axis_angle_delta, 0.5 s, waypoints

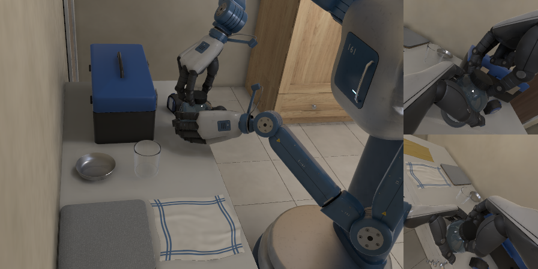R 616 -150 156, 1 -2 -100, 88 47 0, 47, tips 12 29 176, 35 97 178, 9 96 177, -14 60 81, -31 58 74. L 618 -166 81, 29 -88 -38, -95 -32 -1, 103, tips 20 1 178, 30 -121 178, 6 -125 178, -18 -127 173, -39 -124 155. Camera 950 1038 864, -24 -79 -57, -97 22 11

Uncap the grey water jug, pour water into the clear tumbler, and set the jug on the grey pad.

right position: -0.2 0.1 0.0; rotation: 0.03 0.03 1.00 26.9; gripper: 3.2; thumb: 1.2 4.3 -1.3; index: -0.4 -2.5 -0.8; middle: -0.1 -2.0 -0.7; ring: -0.1 0.0 -0.2; little: 0.0 0.1 -0.1
left position: 0.1 0.0 -0.1; rotation: -0.71 0.21 -0.68 0.6; gripper: 8.8; thumb: -0.3 -3.7 0.2; index: -0.1 2.6 -0.2; middle: 0.0 1.5 -0.2; ring: 0.0 0.8 0.0; little: 0.1 0.5 0.1
